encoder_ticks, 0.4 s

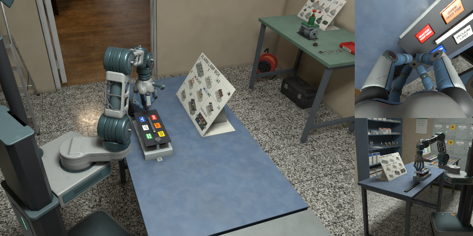R joints 42 -70 12 109 0 59 -127, 497 51 128, 1 1 -100, -90 43 0, 18, tips 0 -18 157, 18 0 157, 0 20 158, -19 0 157. Torso joints 594. Base. Camera -405 -927 1045, 61 52 -60, 66 -75 3
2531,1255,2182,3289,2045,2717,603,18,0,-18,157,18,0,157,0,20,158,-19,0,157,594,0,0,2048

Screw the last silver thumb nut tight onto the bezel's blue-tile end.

2540,1249,2174,3306,2044,2711,603,4,0,-6,152,2,0,149,0,1,148,-3,0,148,594,0,0,2048
